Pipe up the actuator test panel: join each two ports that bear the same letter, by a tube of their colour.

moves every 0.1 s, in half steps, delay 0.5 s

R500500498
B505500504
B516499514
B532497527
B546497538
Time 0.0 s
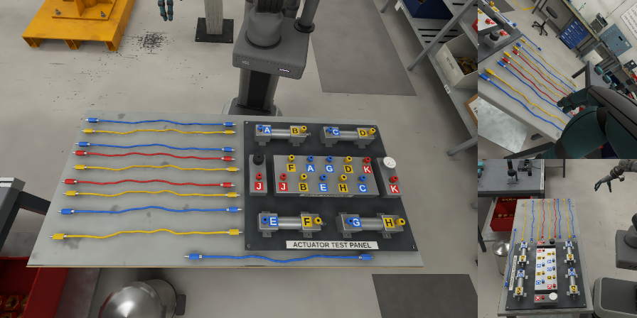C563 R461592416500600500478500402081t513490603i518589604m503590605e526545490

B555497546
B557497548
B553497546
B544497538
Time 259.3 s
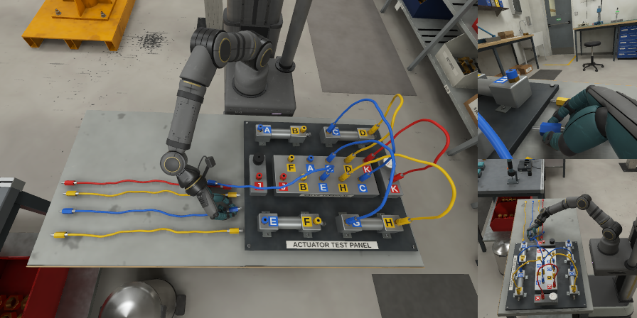C563 R506661291579561503503501400001t512530604i514550605m505537559e489596380

R500460500
R500480500
Rt506525489m500501498
hold
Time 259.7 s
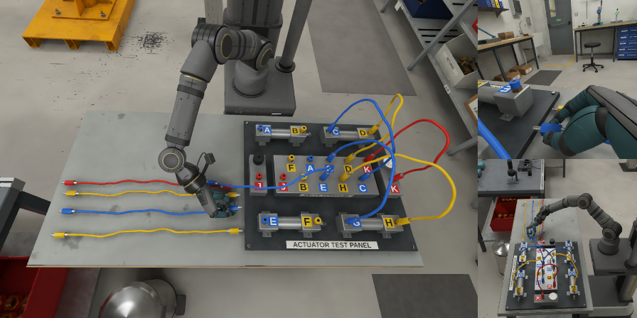C563 R506652291579561503503501400001t512530604i514550605m505537556e491592382

hold
hold
hold
R506482500498494506500
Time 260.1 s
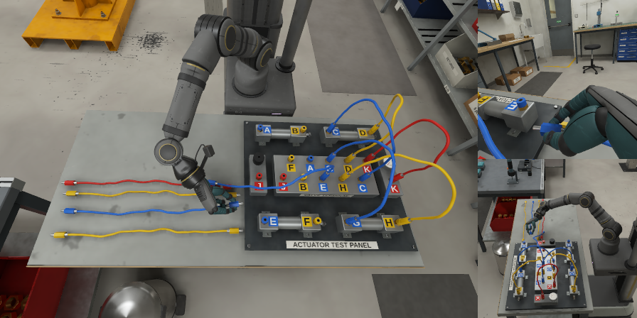C563 R506646291579561503503501400001t512530604i514550605m505537554e492590383

R512462500497486514500
R526442499491476524500
R538432499487468532500
R552426502483460537500
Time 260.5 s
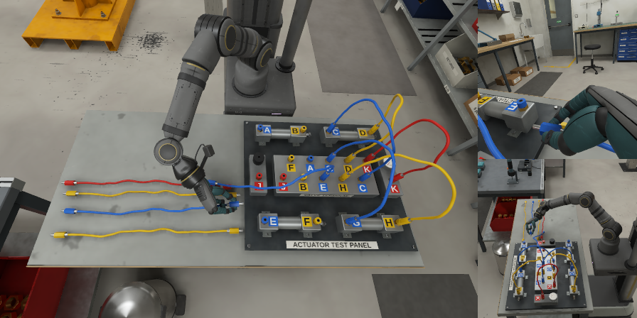C563 R506646291579561503503501400002t513530604i514550605m505538552e492590383

R558422504481458539500
R562422510477458539500
R564422512473458539500
R567424518471458537500
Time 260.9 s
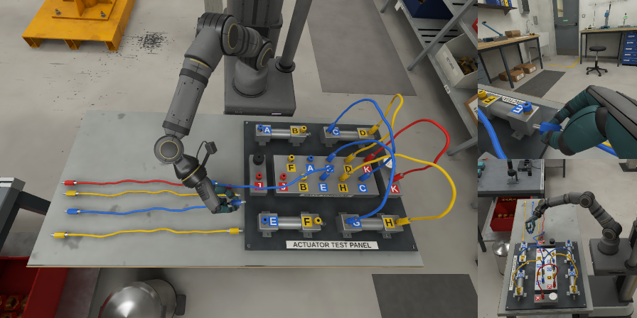C563 R508639291572569508513498401002t513530604i514550605m505538552e495587383

R567426522469458535500
R567428530469458533500
R567434536467458531500
R568440542465458529500
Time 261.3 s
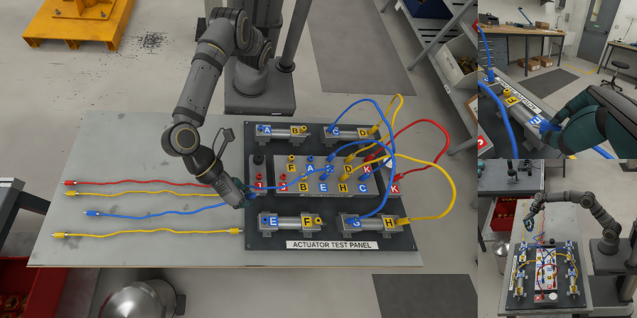C563 R518626292551585514538493408002t514530604i514550605m505538552e503583384

R568448548465460525500
R568458554463460525500
R568468558463460523500
R566484562461458523500
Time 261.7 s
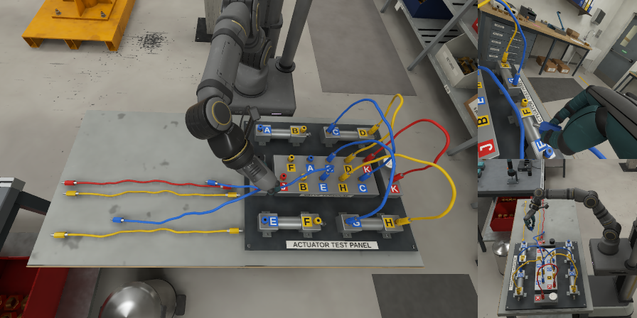C563 R529614296528596507562487423002t515530604i514550605m505538552e509577389

R564498564459460522500
R562518566459460522500
R560534566459460520500
R556552564459462518500t501525488
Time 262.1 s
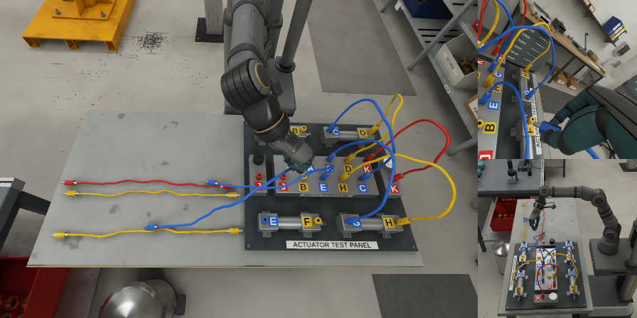C563 R541605304512599490582484444002t515530604i514550605m505538552e515570400

R550566562457462516500
R544584556458464512500
R538596549462468509500
R525604535470474507500
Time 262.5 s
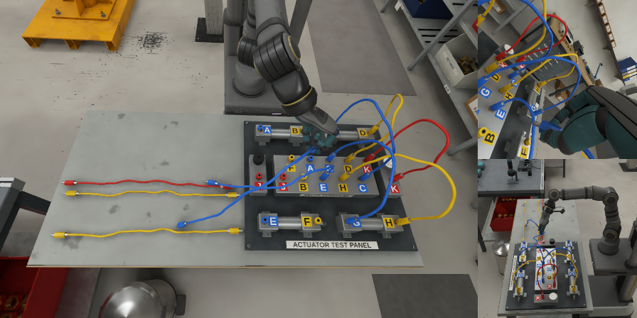C563 R552606315504594467594485470002t516530604i513550605m505538552e522566415

R515602525478480505500
R507590514486486503500
R502572506492492500500t499525488
R500542502
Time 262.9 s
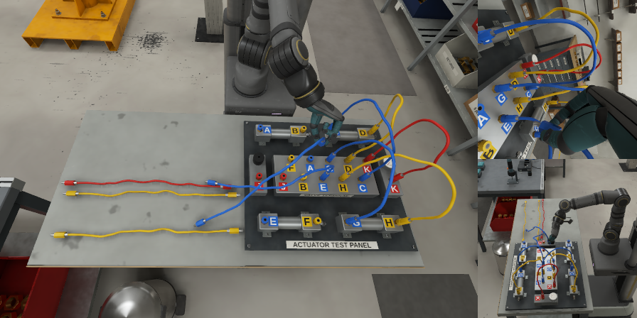C563 R561617325506583445599489495002t516530604i513550605m505538552e527565426

hold
R500504500
R500500498
hold
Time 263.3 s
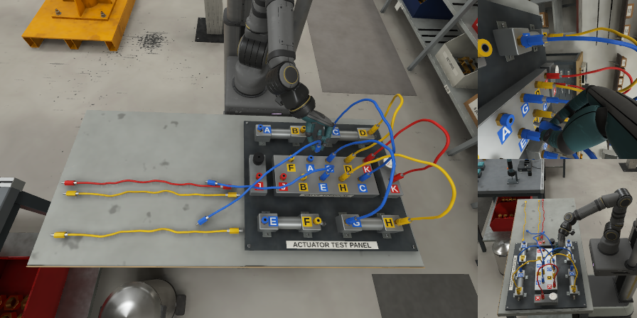C563 R565634329511576435599492508002t516530604i513550605m505538552e526565424

hold
hold
R500502500498500510500
R500506500497500516500
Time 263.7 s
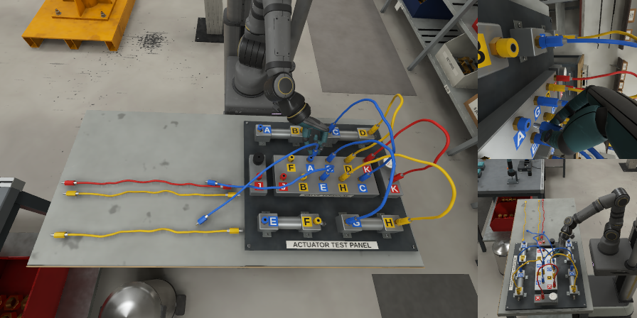C563 R565638329512575435599492509001t514530604i513550605m505538552e525565423

R502508500497500516500
R500508500
R500506498
R498506498
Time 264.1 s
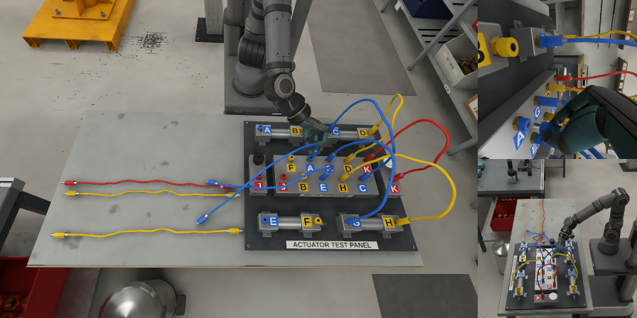C563 R565638329512575435599492509001t514530604i513550605m505538552e525565423

R498508498
R498512500
hold
hold
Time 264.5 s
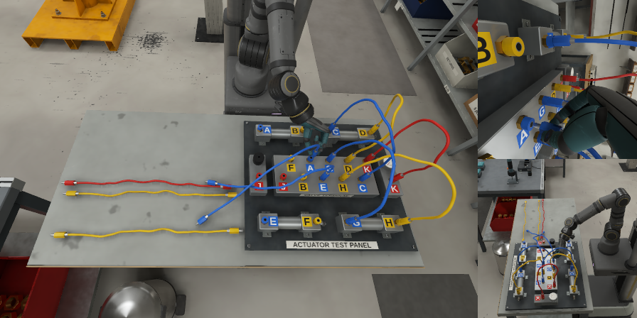C563 R565640329506575434600500509002t514530604i513550605m505538552e525565423

hold
hold
hold
R498504498
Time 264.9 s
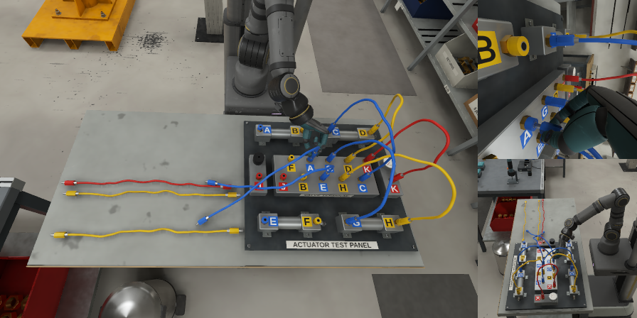C563 R565641329506575434600500509001t513530604i513550605m505538552e525565422

R496506498
R496510498
R494514496
R494518496
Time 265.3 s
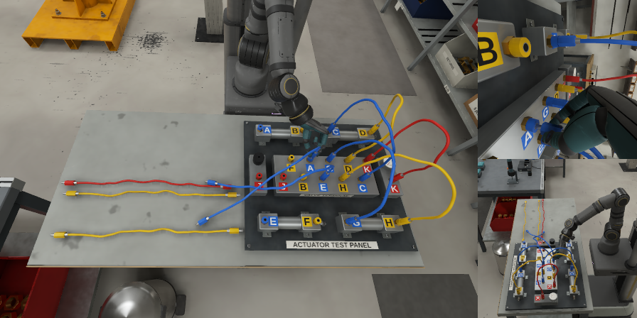C563 R565641329506574434600500509001t512530604i513550605m505538552e525565422

hold
hold
Rt505523489i506473486
hold
